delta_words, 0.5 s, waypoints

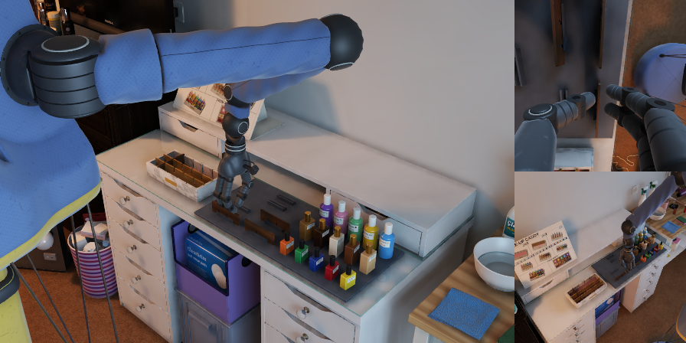R -79 1047 1566, -4 100 -4, -69 -5 -72, 14, tips 0 -19 176, 15 17 178, -15 17 178. Base. Camera 1136, -1 51 86, 100 1 0

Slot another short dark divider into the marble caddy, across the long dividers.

R left 4 down 34 away 4 tipaway 0 open 1t500501500i500501500m500500500 B500500500
